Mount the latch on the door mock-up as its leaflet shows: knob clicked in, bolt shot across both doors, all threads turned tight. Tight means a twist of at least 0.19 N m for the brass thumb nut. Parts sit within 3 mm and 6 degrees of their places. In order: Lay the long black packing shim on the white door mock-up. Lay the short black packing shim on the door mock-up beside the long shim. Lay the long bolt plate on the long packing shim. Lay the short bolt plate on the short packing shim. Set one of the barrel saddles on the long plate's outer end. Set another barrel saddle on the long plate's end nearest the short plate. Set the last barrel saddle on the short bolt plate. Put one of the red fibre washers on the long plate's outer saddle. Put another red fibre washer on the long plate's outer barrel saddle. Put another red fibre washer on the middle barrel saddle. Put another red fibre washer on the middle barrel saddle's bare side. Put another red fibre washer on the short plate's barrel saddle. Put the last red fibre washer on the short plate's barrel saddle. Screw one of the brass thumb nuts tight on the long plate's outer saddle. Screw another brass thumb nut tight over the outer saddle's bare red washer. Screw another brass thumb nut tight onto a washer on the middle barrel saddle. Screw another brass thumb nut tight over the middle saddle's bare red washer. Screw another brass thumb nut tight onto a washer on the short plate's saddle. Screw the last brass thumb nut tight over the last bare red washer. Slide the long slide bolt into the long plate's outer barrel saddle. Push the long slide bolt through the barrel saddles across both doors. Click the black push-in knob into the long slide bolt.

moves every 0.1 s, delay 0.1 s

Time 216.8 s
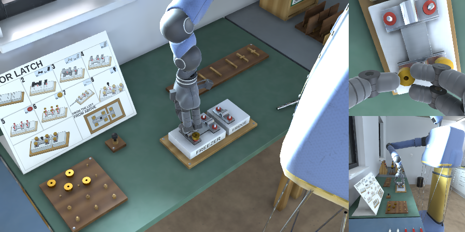C545 R510761500500600500516500401011t500480659i515513661m485514660e557634588

R500500500500551500500
R501500500500551500500
R501500500500550500500e509510502
R501500500500549500500
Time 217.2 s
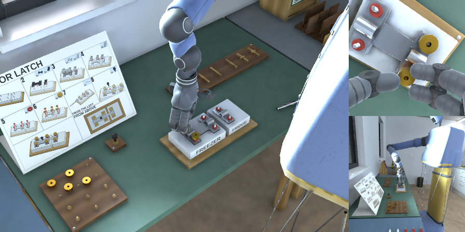C545 R510761500500600500446500416011t500480659i515513661m485514660e559638588

R501500500500549500500e508508502
R501500500500550500500
R501500500500549500500
R501500500500549500500e508509501
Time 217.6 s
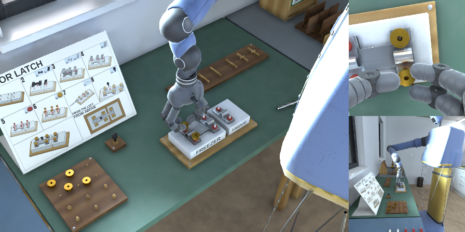C545 R510761501500600500404500471011t500480659i515513661m485514660e562642588

R501500500500549499500
R501500499500545499500t500504498i500495497m500497498e505506501
R502500499500528500500t500501499i500499499m500499499e502499501
Rt500499500i500501500m500501500
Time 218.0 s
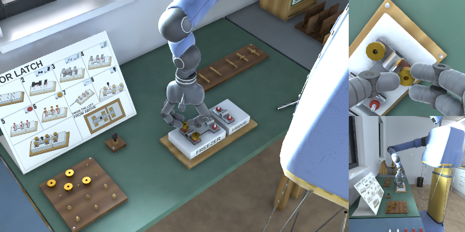C545 R510761501500600500404500529011t500480658i515514661m485514660e562643588

Rt500497500i500502500m500502500e499494501
Rt500496500i500504500m500504500
Rt500495500i500505500m500506500
Rt500499500i500507500m500506500
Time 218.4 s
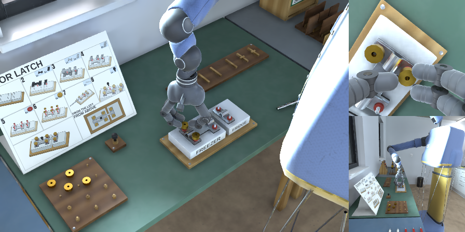C545 R510761501500600500405500530018t500476658i515517661m485517660e562642588

Rt500501500i500504500m500504500
R499498499500496500500
R500498499500478500500
R500499499501460500500
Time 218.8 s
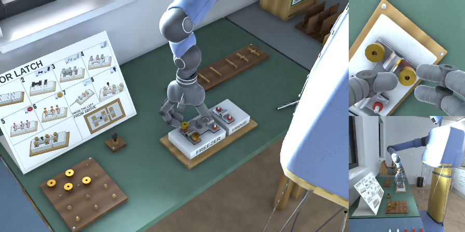C545 R510761501500600500402500518022t500477658i515521661m485521660e561641588

R500499498501451500500e496492501
R500499498500450500500
R501499499500450500500e498490502
R501499499500450500500
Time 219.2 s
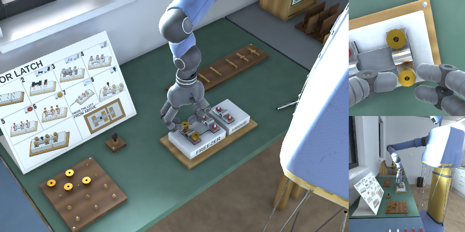C545 R510761501500600500414500449021t500477658i515521661m485521660e559638588

R500498499500449500500
R500499498500450500500e497490501
R500498498500450501500
R500499499500450500500
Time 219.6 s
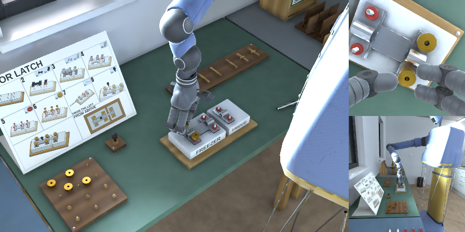C545 R510761501500600500471500404021t500477658i515521661m485521660e557633588

R500499499500450500500e495490499
R500499499501450500500
R501498499501450501500
R501499498500450500500e496489500
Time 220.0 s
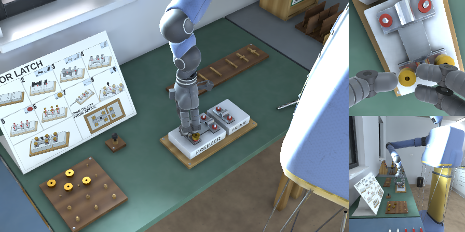C545 R510761501500600500543500410021t500477658i515521661m485521660e554630587

R500499499500450500500
R499498499500450500500
R501499499500450500500e495488499
R500498499500449500500
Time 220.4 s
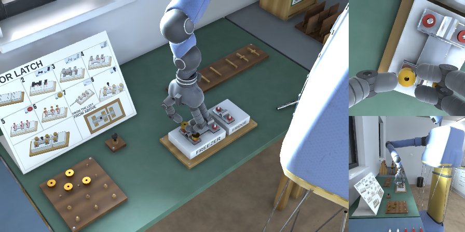C545 R510761501500600500592500462021t500477658i515521661m485521660e551624586

R500499498500450500500
R500499498500450500500
R501499499500450501500e495489497
R501498499500450501500
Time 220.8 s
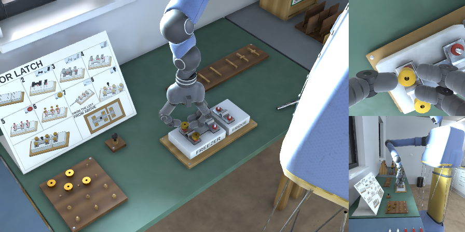C545 R510761501500600500594500533021t500477658i515521661m485521660e548620585

R501498499500449500500
R500499498500450500500e493487497
R500499499500450500500
R500499499500450500500t500502500i500498499m500498500
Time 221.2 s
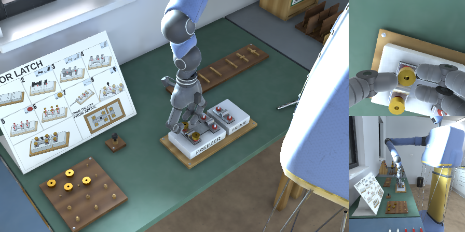C545 R510761501500600500547500588021t500477658i515521661m485521660e544614583

R500499499500450500500
R501499498500450501500e493487495
R500498499500450501500
R500498499501449500500
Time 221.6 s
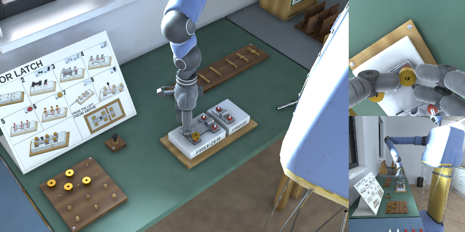C545 R510761501500600500476500597018t500479658i515519660m485520660e540608581

R501499498501457500500t500504500i500495500m500495500
R500498498500476500500e501499501
Rt500504500m500495500e509507508
Rt500499500i500495500m500499500e511512508
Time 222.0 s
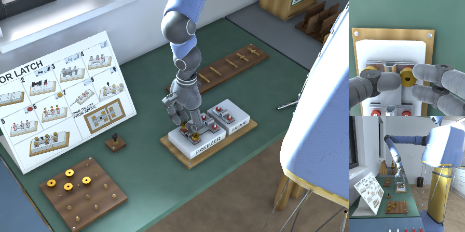C545 R510761501500600500440500580013t500481659i515516660m485516661e539608580

R501499499500508500500t500501499i500499500m500499499
R501499499500527500500t500503497i500498499m500498498
R501499498500543500500t500506497i500498498m500496498
R501499499500550500500i500497498m500496498
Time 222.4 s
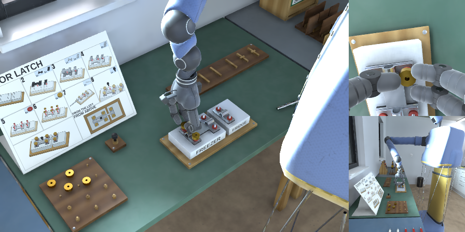C545 R510761501500600500470500595012t500481658i515515660m485516660e543612582

R501499499500551500500
R501499499500552500500
R501499499500551500500e511514505
R501499499500551500500
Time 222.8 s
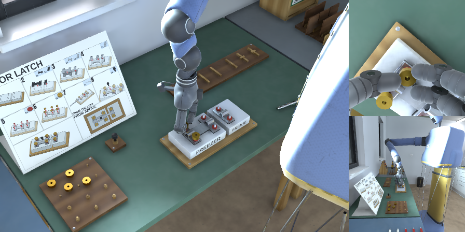C545 R510761501500600500543500590011t500481659i515515660m485515660e547619585

R501499499500551500500e510511505
R501499499500551499500
R501499498500551499500
R501499498500550500500e509512503
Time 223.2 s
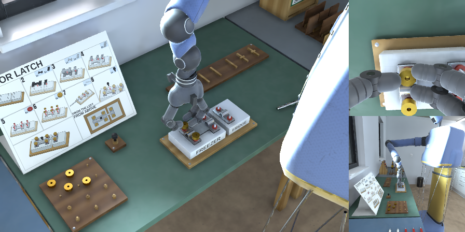C545 R510761501500600500593500537011t500481659i515515660m485515660e551624586

R501499498500550500500
R501499498500549500500
R501499498500549499500e507509503
R501499498500549499500
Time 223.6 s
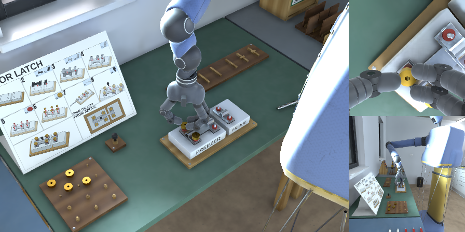C545 R510761501500600500594500466011t500481659i515515660m485515660e553628587

R501499498500547500500
R501499498500546500500e506506502
R501499498500546500500e501500500
R501499498500546500500
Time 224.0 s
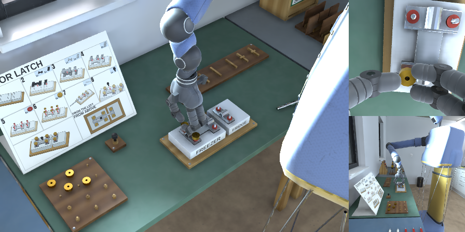C545 R510761501500600500552500414011t500481659i515515660m485515660e555630587

R501499498500548500500
R501499498500549499500e507510502
R500499498500549499500
R500499498500548500500e507508502
